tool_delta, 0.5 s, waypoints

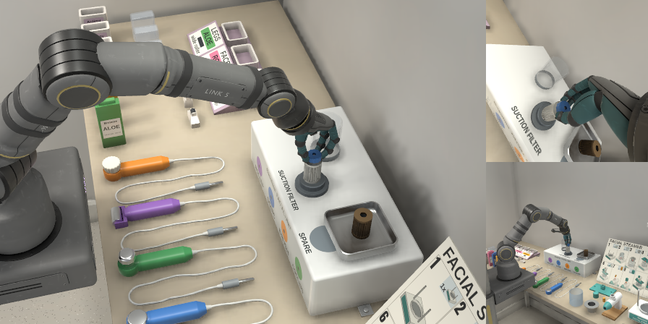R 116 880 927, -2 100 -2, 85 3 53, 18, tips 11 24 104, 18 53 105, 3 55 105. Base. Camera 960, -1 70 72, 100 1 0

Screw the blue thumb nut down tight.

R497502498498502634486t503516495i499492497m500495498 B500500500
